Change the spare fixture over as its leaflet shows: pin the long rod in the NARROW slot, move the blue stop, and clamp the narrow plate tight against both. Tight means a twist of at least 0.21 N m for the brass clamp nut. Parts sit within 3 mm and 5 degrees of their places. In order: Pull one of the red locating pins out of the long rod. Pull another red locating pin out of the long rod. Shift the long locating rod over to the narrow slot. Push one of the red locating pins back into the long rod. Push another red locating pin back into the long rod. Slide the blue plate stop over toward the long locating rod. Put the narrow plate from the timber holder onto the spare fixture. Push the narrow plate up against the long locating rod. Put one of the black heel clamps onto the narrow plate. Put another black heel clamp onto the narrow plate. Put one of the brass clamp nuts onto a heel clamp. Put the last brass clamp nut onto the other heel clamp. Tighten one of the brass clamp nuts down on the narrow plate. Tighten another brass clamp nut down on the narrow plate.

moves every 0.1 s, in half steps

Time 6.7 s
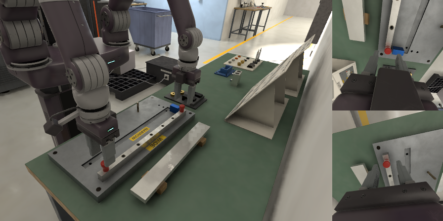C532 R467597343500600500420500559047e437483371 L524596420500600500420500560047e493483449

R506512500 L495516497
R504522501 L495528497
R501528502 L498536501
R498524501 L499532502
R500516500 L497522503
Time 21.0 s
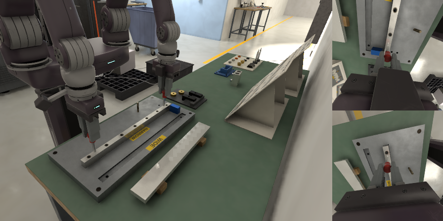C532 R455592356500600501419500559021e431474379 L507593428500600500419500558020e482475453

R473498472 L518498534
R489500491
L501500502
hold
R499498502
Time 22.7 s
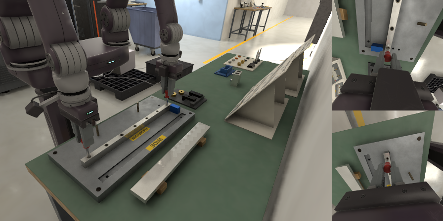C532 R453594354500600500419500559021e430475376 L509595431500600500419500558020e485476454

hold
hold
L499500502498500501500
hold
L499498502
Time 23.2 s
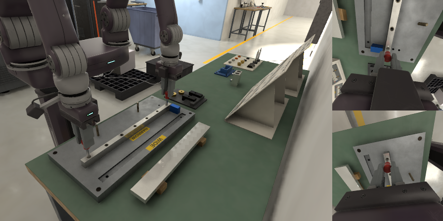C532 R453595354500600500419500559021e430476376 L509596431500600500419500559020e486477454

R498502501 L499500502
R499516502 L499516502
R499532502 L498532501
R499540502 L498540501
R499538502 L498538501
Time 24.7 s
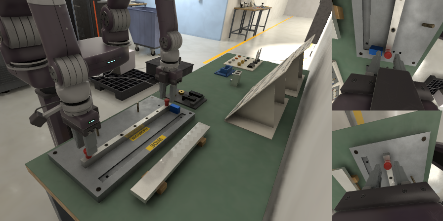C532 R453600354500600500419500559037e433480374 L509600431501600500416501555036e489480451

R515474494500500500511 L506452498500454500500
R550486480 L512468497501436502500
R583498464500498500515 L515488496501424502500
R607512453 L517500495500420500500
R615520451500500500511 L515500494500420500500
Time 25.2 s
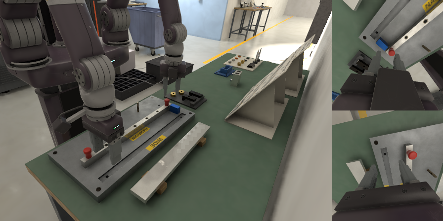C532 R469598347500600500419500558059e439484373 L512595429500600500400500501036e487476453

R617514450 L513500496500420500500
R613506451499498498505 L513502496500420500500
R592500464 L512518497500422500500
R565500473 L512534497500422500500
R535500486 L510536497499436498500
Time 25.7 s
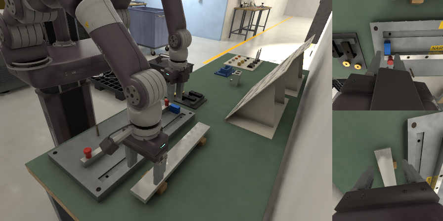C532 R495600336499600501418499558075e451502369 L516599428500600500426500433036e491481451

L508528498499454498500
L502514499500476500500
hold
hold
hold
hold
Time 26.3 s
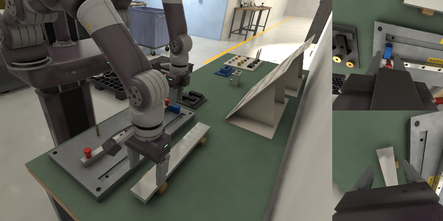C532 R497600335500600500418500557075e452503369 L517603427500600500442500419036e493484450

hold
R500498500
R499498498
hold
hold
hold
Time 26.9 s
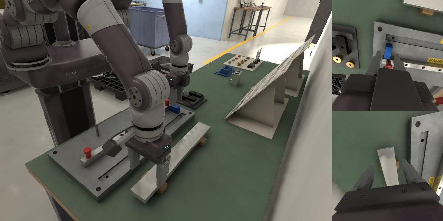C532 R497600335500600500418500557075e452503368 L517603427500600500441500419036e493484450

L498514501
L498530501498500499497
L500536500
L500534500
L498520501500500500500
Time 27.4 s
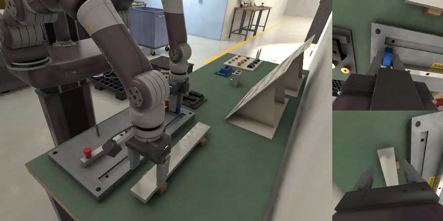C532 R497601335500600500418500557075e452503368 L517611427500600500441500419033e496489447

hold
hold
L498498501500500500467
hold
hold
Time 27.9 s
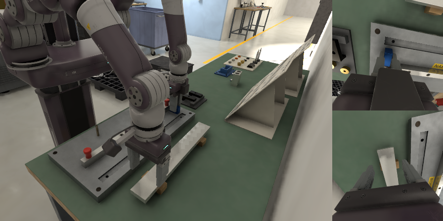C532 R497600335500600500418500557075e452503368 L517611427500600500441500419019e496490447

hold
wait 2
L499478502
L499456502
L499432502
L497418503
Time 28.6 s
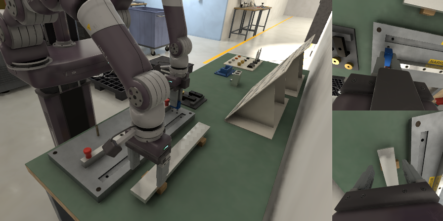C532 R497601335500600500418500557075e452503368 L517605427500600500441500419019e493484450

L493422504
L486440510
L464468527
L439490542
L434498546
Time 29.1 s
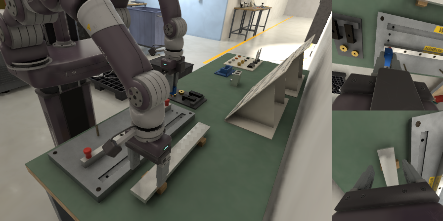C532 R497601335500600500418500557075e452503368 L510591432500600499441500419019e484473457

L445502540
L467520524
L488538508
L498552501
L500556500
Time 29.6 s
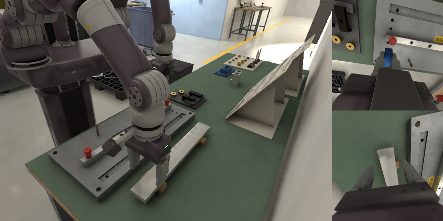C532 R497600335500600500418500557075e452503368 L503596438500600500441500419019e485476455

L499548502
L499534502
L497518503
hold
hold
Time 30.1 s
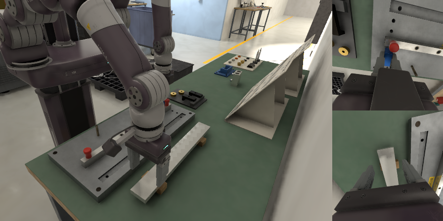C532 R497600335500600500418500557075e452503368 L503606438500600500441500419019e489482451

hold
L500500500
hold
L501502502
L501506502
L499508502
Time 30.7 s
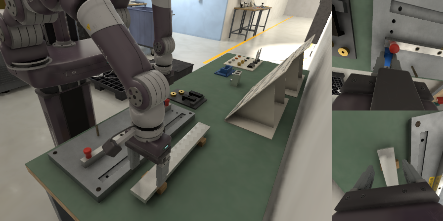C532 R497600335500600500418500557075e452503368 L503607438500600500441500419019e490483451

L498508501
hold
hold
hold
L499506502
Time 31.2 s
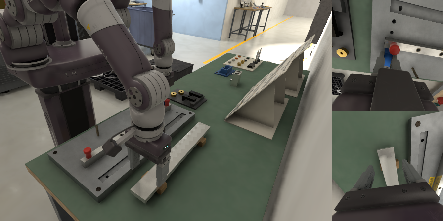C532 R497600335500600500418500557075e452503368 L503609438500600500441500419019e490484450

L499514502
L498510501
L500504500499500498517
hold
hold
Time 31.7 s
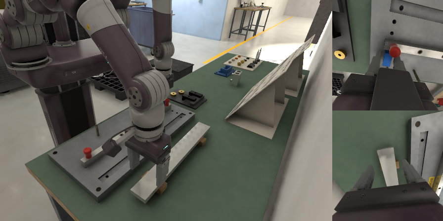C532 R497600335500600500418500557075e452503368 L503611438500600500441500419036e491486449

hold
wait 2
L499478502
L497454503
L496432501
L499424498500504500504
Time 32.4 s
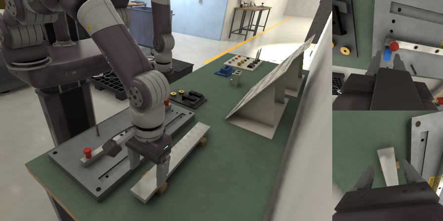C532 R497601335500600500418500557075e452503368 L503603438501600499441500419036e487479453

L514444484501518502500
L532468466501538502512
L549488445502560501500
L561498431500574500519
L564508426500580500500
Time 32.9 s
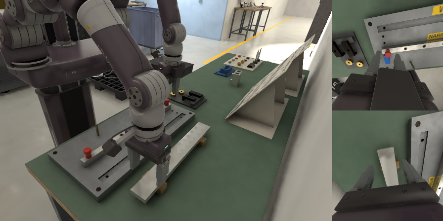C532 R497601335500600500418500557075e452503368 L513595426500600500414500449053e487478452

L564518426499582498510
L564528426499584498500
L566532425498582499508
L566522425498582499500
L564508426498580499504
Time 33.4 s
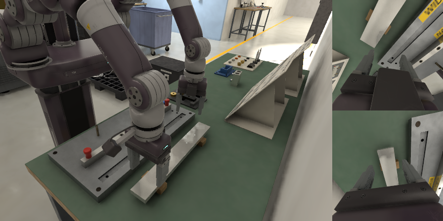C532 R497601335500600500418500557075e452503368 L530601406499600501403499524071e497494441

L552498440498564499500
L538498456498546499500
L519498478497526497500
hold
L498498501499500498500
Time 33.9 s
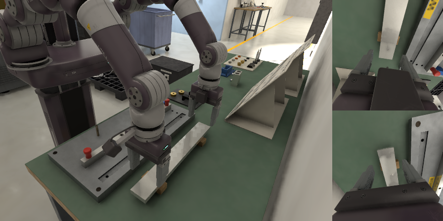C532 R497601335500600500418500557075e452503368 L539601396500600500418500558075e500502437

hold
hold
R501510502500500500491 L500510500500500500491
R499524502 L499524498
R499538502 L499540498
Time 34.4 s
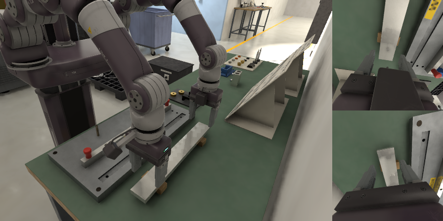C532 R497603335500600500418500557066e452505368 L539604395500600500418500557066e501504436

R498546501 L500548500
R499542502 L499542502
R499530502 L499530502
R497514503 L499514502
L499504502
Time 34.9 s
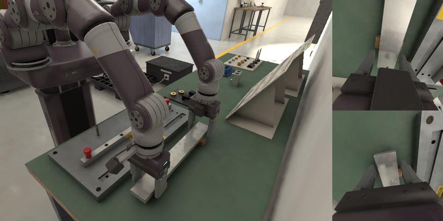C532 R497612335500600501418499557066e454511367 L539614395500600500418500557066e502511434

hold
R500496500499500498460 L498498501500500500460
R500498500500500500460 L498498501500500500460
R499498502500500500460 L498498501498500499460
R499498502498498501490 L499498502498500499490
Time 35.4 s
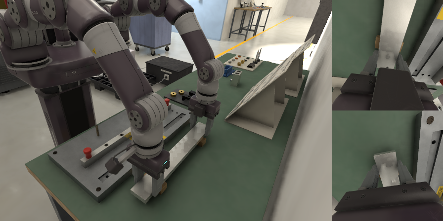C532 R497612335500600500418500557050e454511367 L539614395500600500418500557050e502511434

R499498502500500500490 L499498502500500500490
R499498502500500500490 L499498502500500500490
hold
hold
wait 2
R497484503 L499484502
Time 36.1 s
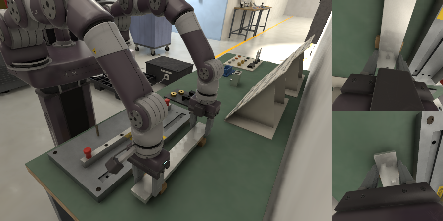C532 R497612335500600500418500557050e454511367 L539614395500600500418500557050e502511434

R491466507 L491466507
R471444521 L471444521
R443434541 L444434539
R422434555 L424436555
R410448565 L412450562
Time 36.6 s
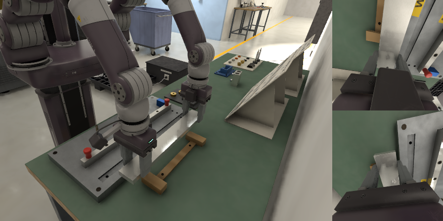C532 R487600342501600499418502558050e447493372 L529602402501600499418501557050e495494439

R406470566 L410472565
R408490565502502501500 L410490565502502501500
R408496565 L410498565
R408496565 L410498565
R408494565 L410498565
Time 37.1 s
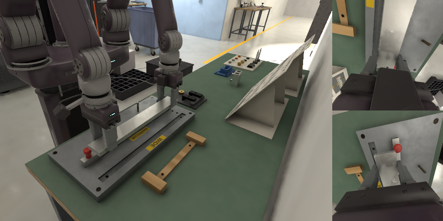C532 R465597357501600499419501558050e436479380 L508599418500600499418501558050e484480447

R414494562 L415498561
R438496545e480486512 L440498544e480482504
R465498524 L467498524
R486500510 L488502510
R497504503 L497506503
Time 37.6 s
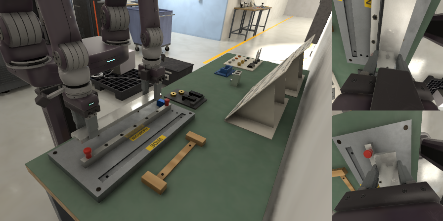C532 R449597369501600500419501559050e431474383 L492599429500600499419500558050e479476449

R499516502 L499518502
R497530503 L499530502
R497540503500500500500 L499540502
R499544502 L499542502
R499536502 L499534502
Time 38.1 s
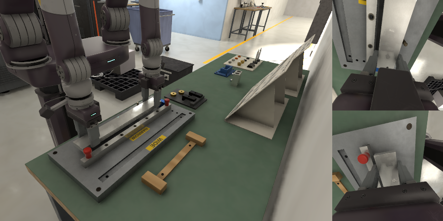C532 R449607369500600500419500558050e436482378 L492608429500600500419500558050e482483444

R499522502 L500522500
R497510503 L499510502
hold
hold
hold
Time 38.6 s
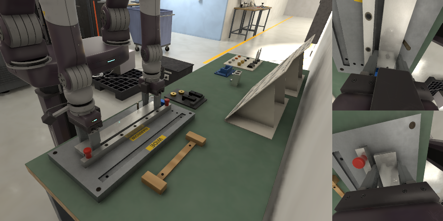C532 R449611369501600500419500559050e438485377 L492612429500600500419500558050e484486442

R500500506 L502498506
R503502510 L503500510
R503502510 L502500508
R500502506500500500510 L501500504498500501510
R499502504500500500504 L501498502498500501504
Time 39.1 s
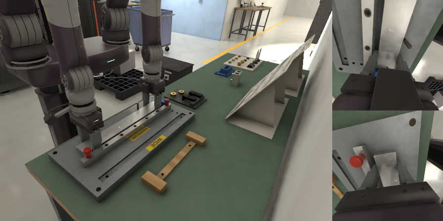C532 R450612370500600500419500559050e439486378 L493612430500600500419500558060e485487442

hold
L499498502500500500500
L499500502
hold
hold
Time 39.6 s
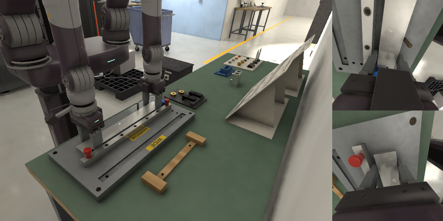C532 R450612370500600500419500559054e440486378 L493612430500600500419500558054e485487442

hold
R498478501 L499478502
R498460501 L499462502
R501462502 L499464502
R502474499500500500540 L502476499500500500540
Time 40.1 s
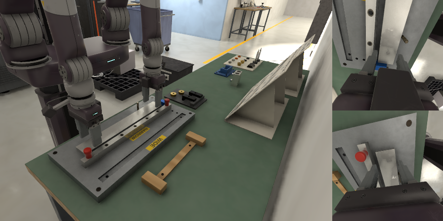C532 R450606370501600500419501559054e437481380 L493607431500600499419500558054e483482445

R514488490 L514486490
R522498483 L522496483
R518510489 L516510489
R506518498 L506520498
R499528502 L499530502
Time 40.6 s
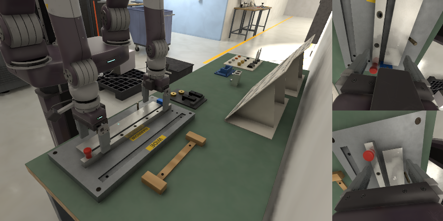C532 R453608368500600500419500559094e438483379 L497608428500600500419500558094e484483444

R497534503498500501490 L499534502499500498490
R500524500 L500522500
R504508499500500500490 L504506499500500500487
R506498498 L506500498
R502498501499500498490 L502500501500500500490
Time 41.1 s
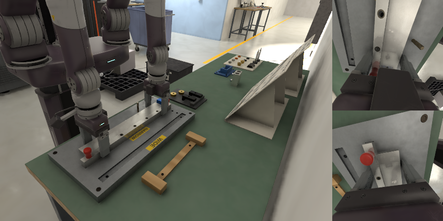C532 R455612367500600500419500559069e441487377 L498613427500600500419500558069e487488442

R504498501 L502498501
R502498501500500500500 L502498501
hold
hold
R502498501500500500510 L502498501500500500510
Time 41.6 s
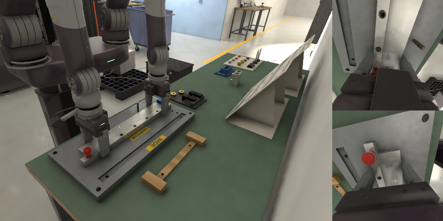C532 R455612367500600500419500559069e441487377 L498613427500600500419500558069e487488442

hold
hold
hold
R496494501 L497494503
R496482501 L496478501
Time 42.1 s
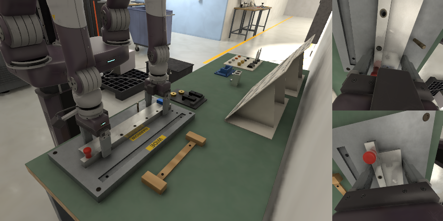C532 R455612367500600500419500559079e441487377 L498612427500600500419500558079e487488442

R499466502 L498456501
R499444502 L499430502
R498424501500500500496 L502414506500496500495
R488416493 L513414517500480500500
R474416482500500500486 L530426531500460500492
